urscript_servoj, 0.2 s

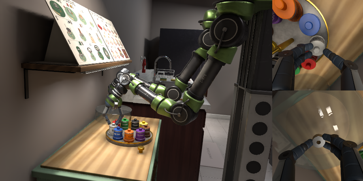R joints 3 22 89 -13 -74 -161, 656 -277 104, -1 0 -100, -92 39 1, 20, tips 0 -18 144, 12 19 146, -12 19 146. L joints -27 17 96 -27 -84 -138, 575 27 100, -1 0 -100, 95 32 -1, 24, tips 0 22 145, 12 -19 146, -12 -20 147. Torso joints 650. Base. Camera 294 1088 477, 15 -97 -18, -99 -16 5
servoj([0.0550, 0.3889, 1.5593, -0.2287, -1.2920, -2.8087]) # right
rq_move(214) # right
set_thumb([0.000, -0.018, 0.144]) # right
set_index([0.012, 0.019, 0.146]) # right
set_middle([-0.012, 0.019, 0.146]) # right
servoj([-0.4685, 0.3009, 1.6760, -0.4767, -1.4625, -2.4149]) # left
rq_move(207) # left
set_thumb([0.000, 0.022, 0.145]) # left
set_index([0.012, -0.019, 0.146]) # left
set_middle([-0.012, -0.020, 0.147]) # left
set_torso([0.650])
set_base([0.000, 0.000, 0.0000])

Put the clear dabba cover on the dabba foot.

servoj([0.0327, 0.3063, 1.7440, -0.2382, -1.3922, -2.8126]) # right
rq_move(243) # right
set_thumb([0.000, 0.003, 0.135]) # right
set_index([0.012, 0.003, 0.140]) # right
set_middle([-0.012, 0.001, 0.139]) # right
servoj([-0.4627, 0.2827, 1.7467, -0.4717, -1.5064, -2.4434]) # left
rq_move(175) # left
set_thumb([0.000, 0.029, 0.146]) # left
set_index([0.012, -0.028, 0.147]) # left
set_middle([-0.012, -0.028, 0.147]) # left
set_base([0.000, 0.000, 0.0002])
